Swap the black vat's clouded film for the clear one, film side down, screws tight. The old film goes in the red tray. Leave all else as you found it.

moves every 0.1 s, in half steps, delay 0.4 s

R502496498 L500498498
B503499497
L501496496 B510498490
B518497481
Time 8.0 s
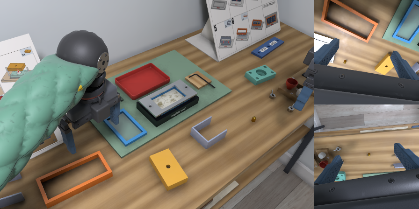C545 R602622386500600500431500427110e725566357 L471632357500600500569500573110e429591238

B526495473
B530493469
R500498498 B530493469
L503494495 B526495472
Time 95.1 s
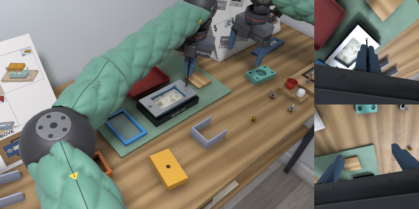C545 R577636448500600500563500422100e693600401 L531640429500600500594500467004e465595321

L500500498500450500500
L501500496500450500500
L499500496500450500500
L499500496500452500500
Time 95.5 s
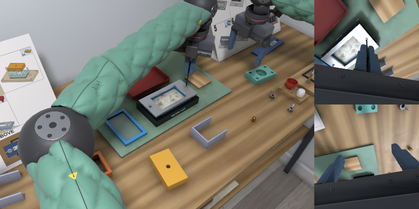C545 R577636448500600500563500422100e693600401 L531640429500600500598500480004e465595320

L499500496500452500500
L499500496500452500500
L499500496500450500500
L501500496500450500500
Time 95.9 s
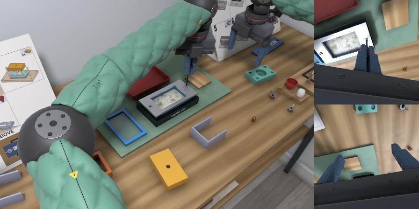C545 R577636448500600500563500422100e693600401 L531640429500600500598500518004e465593320

L501500496500450500500
L501498496500450500500
L499500496500454500500
L499500496500472500500e512502508
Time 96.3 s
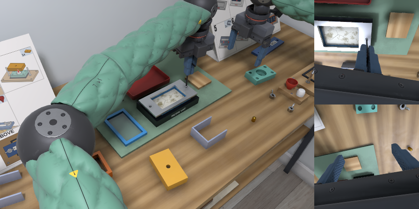C545 R577636448500600500563500422100e693600401 L531640429500600500586500552004e465593320

L499502496
L499504496500498500500
L500506498
hold
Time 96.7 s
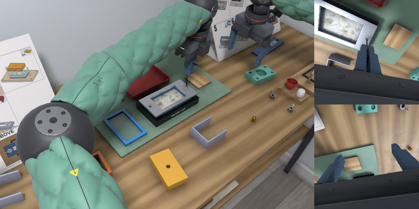C545 R577636448500600500563500422100e693600401 L531640429500600500562500579004e466591320

hold
hold
L499504496
L499500496
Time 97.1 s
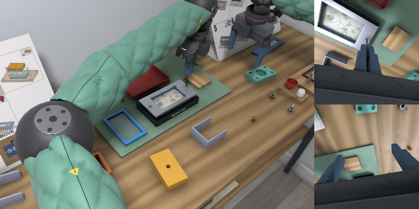C545 R577636447500600500563500422100e693600401 L531640429500600500558500581004e466590320

hold
L499500496500496500500
L501500496500480500500
L501500496500462500500
L501500496500452500500
L499500496500450500500
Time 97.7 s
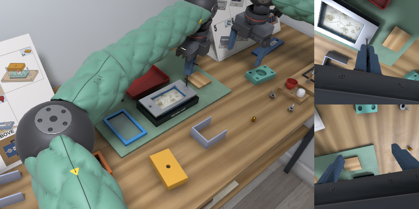C545 R577636448500600500563500422100e693600401 L531640429500600500558500581004e466590320

L499500496500452498500
L501500496500452498500
L501500496500452500500
L501500496500450500500
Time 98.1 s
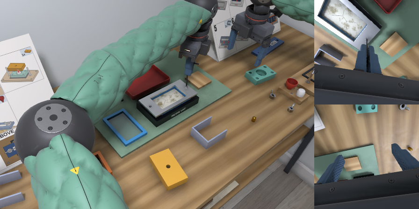C545 R577636448500600500563500422100e693600401 L531640429500600500537500593004e466589320

L501500496500450500500
L502500498500452500500
L502500498500452500500
L501500496500450500500
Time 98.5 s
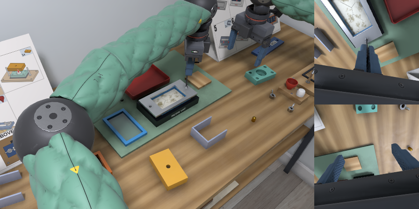C545 R577636448500600500563500422100e693600401 L531640428500600500501500600004e466588319

L501500496500452498500
L501500496500456498500
L502502498500472500500
L502504498500490500500e514506509
